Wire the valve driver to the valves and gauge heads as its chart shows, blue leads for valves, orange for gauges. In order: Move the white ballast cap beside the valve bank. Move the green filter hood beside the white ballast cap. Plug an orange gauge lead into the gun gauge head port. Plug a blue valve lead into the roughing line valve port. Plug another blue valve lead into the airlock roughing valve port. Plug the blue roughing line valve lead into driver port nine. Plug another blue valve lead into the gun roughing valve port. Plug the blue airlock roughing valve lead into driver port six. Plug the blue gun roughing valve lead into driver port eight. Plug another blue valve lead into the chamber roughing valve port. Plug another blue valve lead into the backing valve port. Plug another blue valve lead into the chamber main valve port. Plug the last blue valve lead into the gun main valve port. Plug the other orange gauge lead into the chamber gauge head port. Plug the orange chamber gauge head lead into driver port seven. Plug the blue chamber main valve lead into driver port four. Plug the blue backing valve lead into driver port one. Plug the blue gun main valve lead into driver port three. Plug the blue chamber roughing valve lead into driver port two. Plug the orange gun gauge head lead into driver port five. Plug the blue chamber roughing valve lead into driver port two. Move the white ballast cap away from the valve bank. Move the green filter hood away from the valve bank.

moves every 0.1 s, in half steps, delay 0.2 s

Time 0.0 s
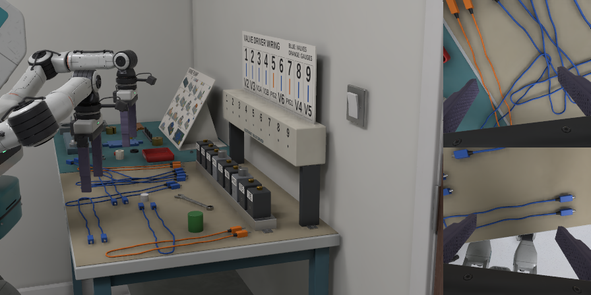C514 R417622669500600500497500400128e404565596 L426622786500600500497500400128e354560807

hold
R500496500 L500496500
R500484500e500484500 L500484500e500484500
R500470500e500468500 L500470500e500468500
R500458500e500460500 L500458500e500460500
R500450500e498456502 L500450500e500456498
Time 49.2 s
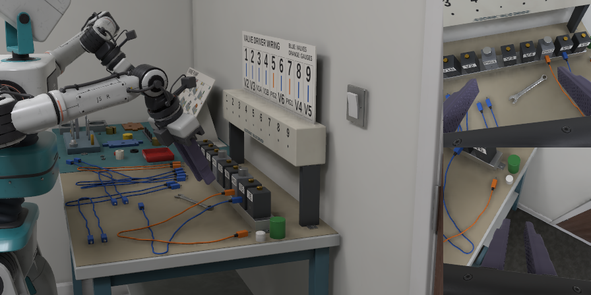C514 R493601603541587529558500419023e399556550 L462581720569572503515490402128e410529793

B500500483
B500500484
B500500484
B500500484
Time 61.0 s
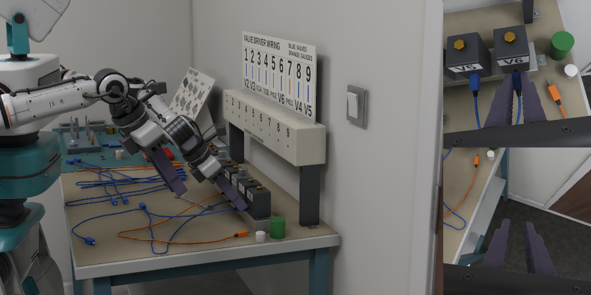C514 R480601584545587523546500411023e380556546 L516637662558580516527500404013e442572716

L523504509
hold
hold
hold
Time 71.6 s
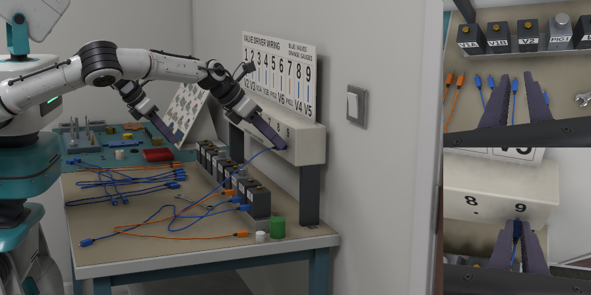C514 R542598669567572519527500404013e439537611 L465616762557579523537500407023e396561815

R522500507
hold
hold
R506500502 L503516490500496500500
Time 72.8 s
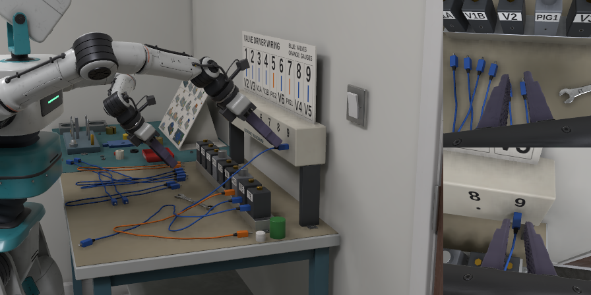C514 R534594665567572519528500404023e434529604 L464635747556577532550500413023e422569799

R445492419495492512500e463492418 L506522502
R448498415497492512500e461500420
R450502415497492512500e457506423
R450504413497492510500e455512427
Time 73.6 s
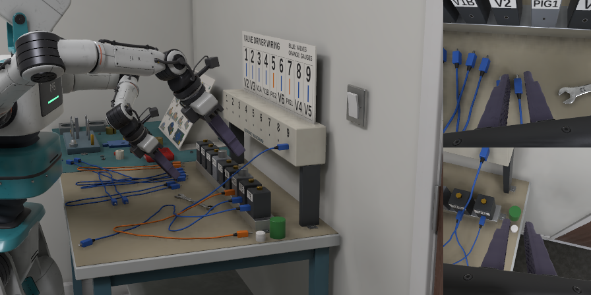C514 R510593630555581522537500407023e413530570 L466640747555577533551500414023e423571798

R450512415497494508500
R450510415496494506500
R448512415496494506500
R448512415496494506500e439532462
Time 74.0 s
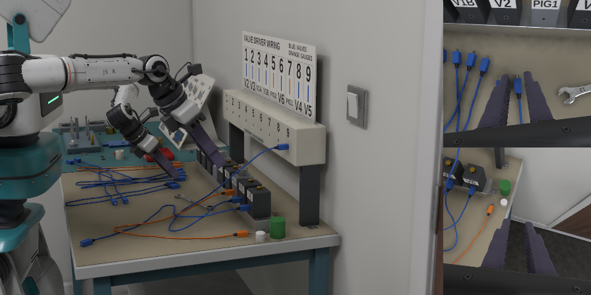C514 R498595611551583523542500409023e400539556 L466640747555577533551500414023e423571798

R450510417498494506500
R455508427498496506500
R464508438496496506500
R475506458
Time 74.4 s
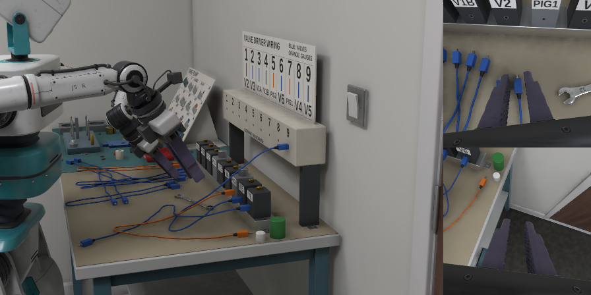C514 R486598593546585524546500411023e386547548 L466640747555577533551500414023e423571798

R486504475
R493502488
hold
hold
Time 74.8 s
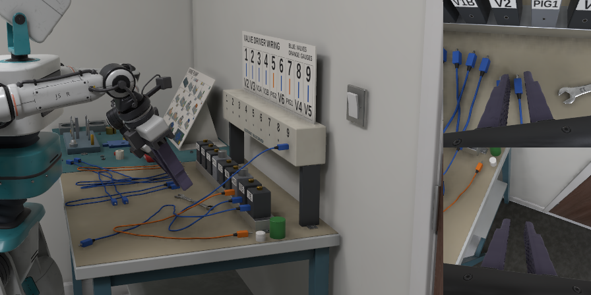C514 R483598587545586524547500412023e382551547 L466640747555577533551500414023e423571798

L500520500
L498538498500502498500
L498538498
L498528500
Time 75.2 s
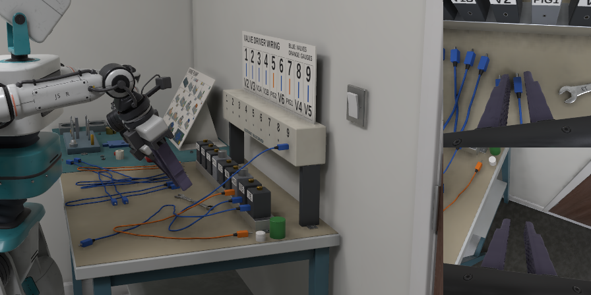C514 R483598587545586523547500412023e382551547 L466644747556576532550500414023e423574798

L500516500
hold
L500502500
L500500500500500500477
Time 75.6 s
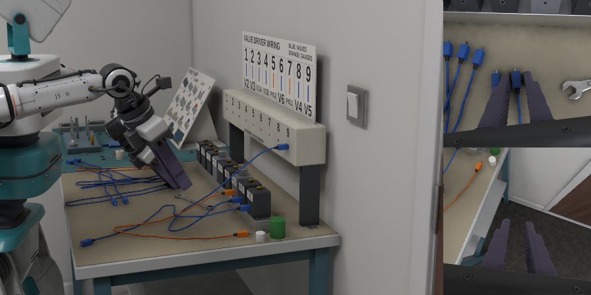C514 R483598587545586523547500412023e382551547 L465649747556576532550500413023e423576797

hold
L500500500
hold
hold
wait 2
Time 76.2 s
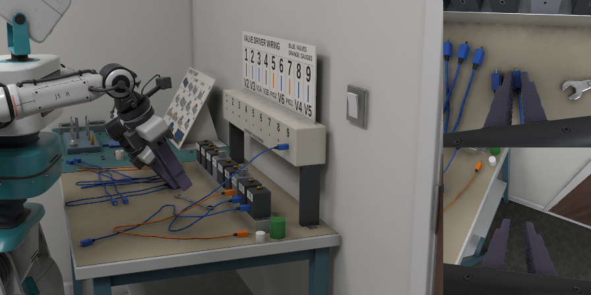C514 R483598587545586523547500412023e382551547 L466648747556576532550500413013e423576797

hold
L500476500500504500500e497480508
L502448498500508500500e493466513
L511426487500510500500e497462508
L524418472502512498500e510460497
L545442447502514498500e536470466
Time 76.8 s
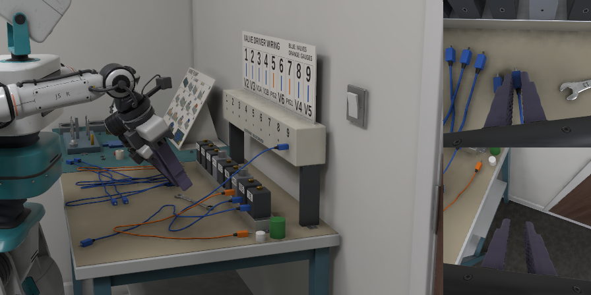C514 R482598587545586523547500412023e382551547 L466638746558576529545499411013e422570799

L561474426502512498500
L569492415502512498500
L568500413500512498500
L569502415498512498500e544502431
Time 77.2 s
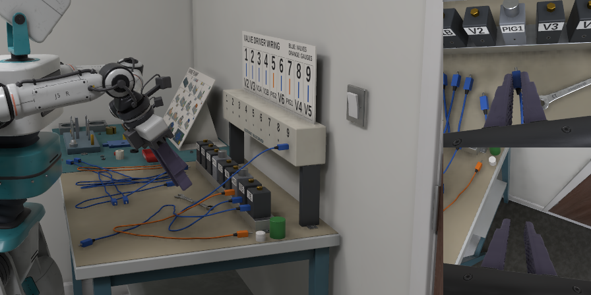C514 R483598587545586523547500412023e382551547 L477630733561575525538501407013e433566788

L569504421500512496500e538496433
L564516440500510496500
L553530460498508498500
L535530482
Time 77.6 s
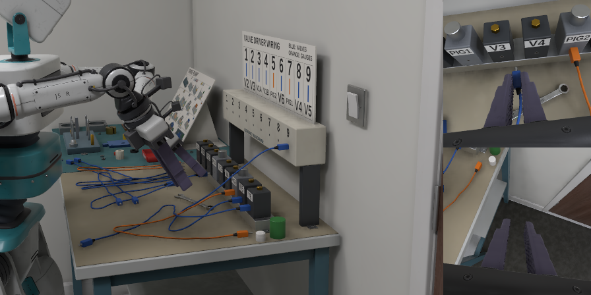C514 R483599587545586523547500412023e382551547 L493632714564574520529501404013e441567773

L520522499
L508514503
hold
hold
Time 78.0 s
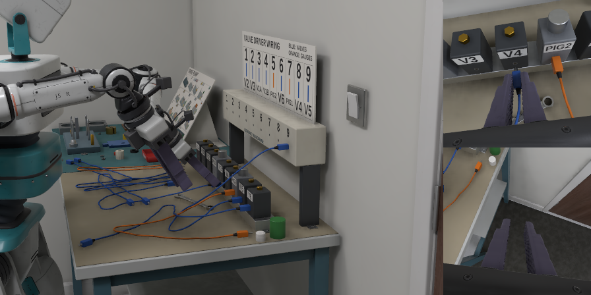C514 R483598587545586523547500412023e382551547 L498637711565574518527500404013e442570771

hold
hold
hold
hold
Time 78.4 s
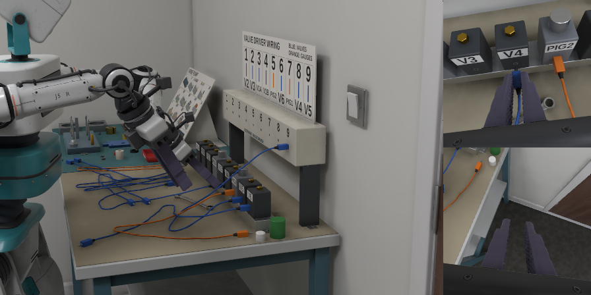C514 R483598587545586523547500412023e382551547 L498637711565574518527500404013e441570771

L502500500500500504500
L504500502499500508500
L508500501498500506500
L510500503
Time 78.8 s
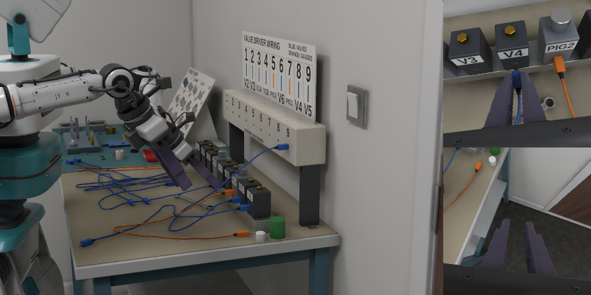C514 R483598587545586523547500412023e382551547 L499637712562576518527500404013e441570771

L510500503
L510500503
L512500505
L514500505
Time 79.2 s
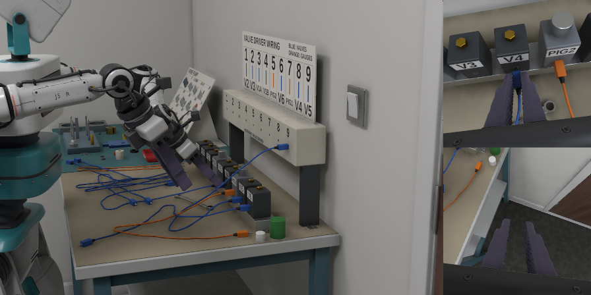C514 R482598587545586523547500412023e382551547 L501637712561577518527500404013e441569771

L518500507
L520502507
L520502507
hold
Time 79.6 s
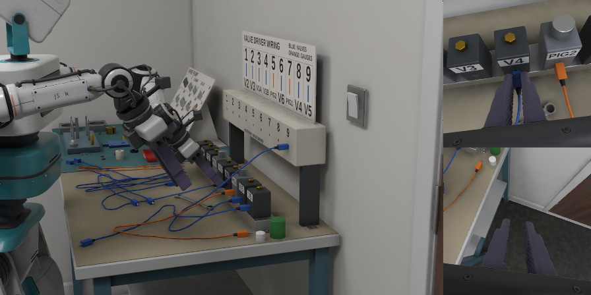C514 R482598587545586523547500412023e382551547 L502637712561578518527500404013e441569771

hold
L504500502
L498500500500500498510
L496500500
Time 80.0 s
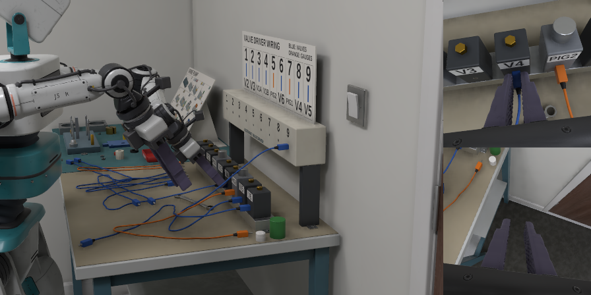C514 R482598587545586523547500412023e382551547 L502637712561577518527500404013e441570771

hold
hold
L498498498
L488480497e502482498
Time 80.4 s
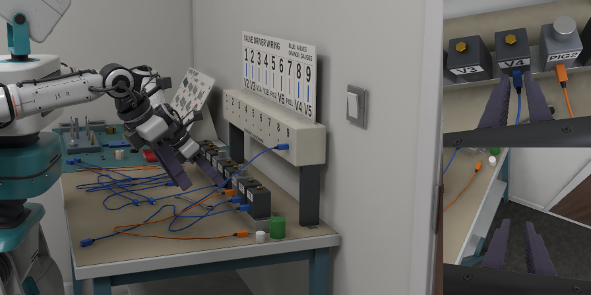C514 R483598587545586523547500412023e382551547 L502637713562577518527500404023e441570772

L477456491
L475426492
L477412489500504502500
L474432478500516504500
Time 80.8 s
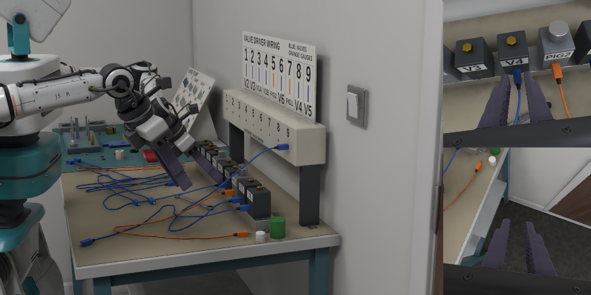C514 R483598587545586523547500412023e382551547 L498627711562577517527500404023e441564772

L470464466500528504500
L469486460500534504500e493486514
L469496460498536504500e491488517
R500500500 L467500460498536506500
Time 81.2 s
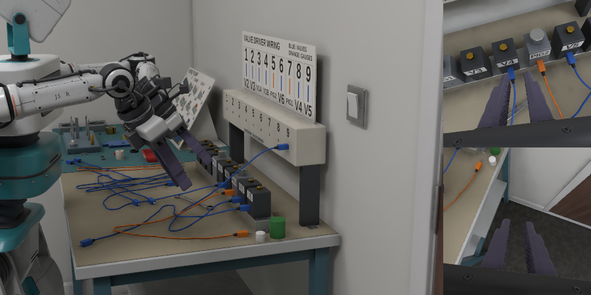C514 R483598587545586523547500412023e382551547 L491617704562578506508501400023e440559775

L465502460500534506500
L465500460500534504500
L465500460500536504500
L465500460500536506500
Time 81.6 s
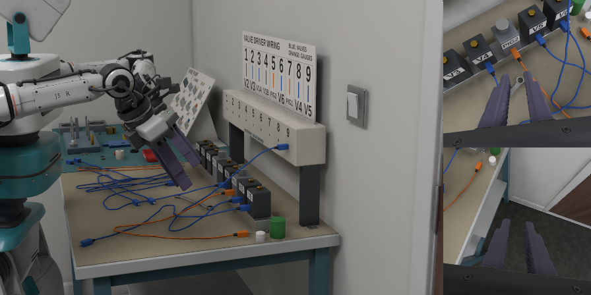C514 R483598587544586523547500412023e382550547 L484617696558581489481500402023e439558778

L465500460502534506500
L465500460502534506500
L465500460500536504500
L463500462502536504500e500494500
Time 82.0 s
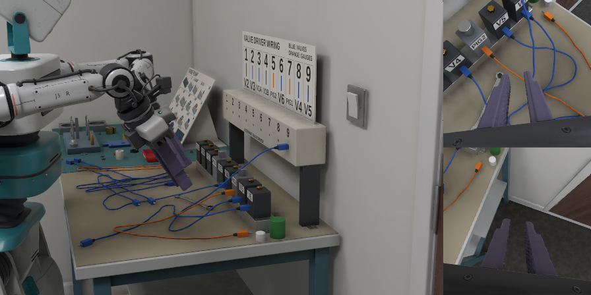C514 R483598587545586523547500412023e382550547 L476617687550583476455501411023e438558778

L463500462502534504500e502488496
L463500462502534504500e503494492
L463500462502536504500
L463500462502536506500
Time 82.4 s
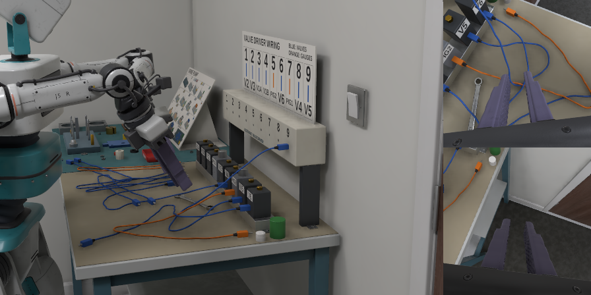C514 R483598587545586523547500412023e382551547 L467617678540585465433501426023e439557777

L464500464504534504500
L464498464504534502500
L464498464504534504500
L464500464504536504500
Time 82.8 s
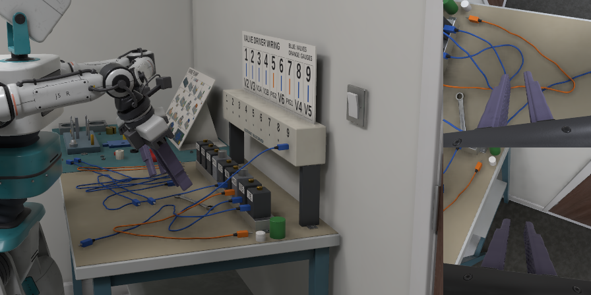C514 R483598587545586523547500412023e382551547 L459617670527587458415501447023e440557774

L464500466504536502500
L462500466504534502500
L464500466504534502500
L464500466504536502500
